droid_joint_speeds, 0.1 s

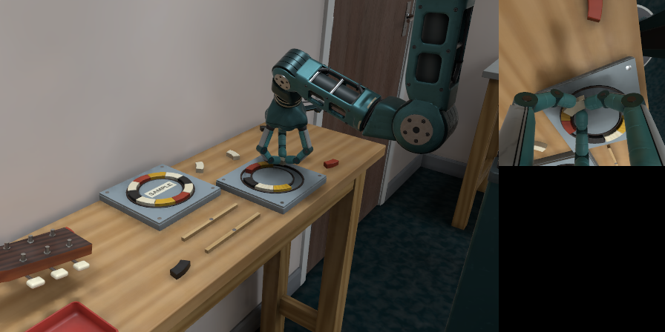R joints 3 -10 117 -32 -82 -129, 352 -73 34, 0 0 -100, -54 84 0, 16, tips 0 -19 137, 12 7 136, -15 8 137. Torso joints 771. Base. Camera -85 801 508, 46 -77 -45, -85 -53 3

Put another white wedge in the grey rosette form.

[0.00, 0.00, 0.00, 0.00, 0.00, 0.00, 0.99, 0.000, 0.000, 0.000, 0.000, 0.000, 0.000, 0.000, 0.000, 0.000, 0.000, 0.000, 0.000, 0.00]
